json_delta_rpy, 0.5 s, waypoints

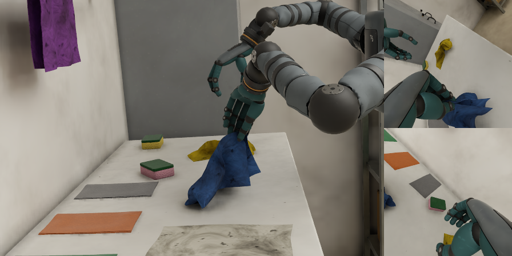R 450 -206 220, 7 1 -100, 98 18 7, 46, tips 14 16 124, 21 77 125, 4 77 125, -12 78 121, -28 80 109. L 417 30 145, 40 0 -92, 0 100 0, 0, tips 14 -42 125, 22 -52 126, 3 -51 127, -12 -47 121, -28 -49 109. Camera 380 1201 401, 13 -97 -19, -99 -11 -8

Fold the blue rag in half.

{"right": {"thumb": {"thumb_x": 0.1, "thumb_y": -0.2, "thumb_z": 0.0}, "index": {"index_x": 0.0, "index_y": 0.2, "index_z": 0.0}, "middle": {"middle_x": 0.0, "middle_y": 0.1, "middle_z": 0.0}, "ring": {"ring_x": 0.0, "ring_y": 0.2, "ring_z": 0.0}, "little": {"little_x": 0.0, "little_y": 0.2, "little_z": 0.0}}, "left": {"position": {"x": -51.3, "y": 0.9, "z": -69.4}, "rotation": {"roll": 0.1, "pitch": 5.9, "yaw": 0.0}, "thumb": {"thumb_x": 3.1, "thumb_y": -22.0, "thumb_z": -9.0}, "index": {"index_x": -2.0, "index_y": 15.8, "index_z": -6.0}, "middle": {"middle_x": 1.4, "middle_y": 9.9, "middle_z": -5.0}, "ring": {"ring_x": 0.1, "ring_y": 0.5, "ring_z": -0.2}, "little": {"little_x": -0.1, "little_y": -0.9, "little_z": 0.0}}}
